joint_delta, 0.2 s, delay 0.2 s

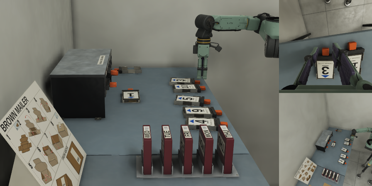R joints 89 94 -80 133 -81 94 -142, 547 -132 53, 0 0 -100, -11 99 0, 39. Torso joints 617. Base. Camera 412 1647 549, 23 -92 -32, -97 -24 0

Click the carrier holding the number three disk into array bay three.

R489484459496459482503500 B500500500
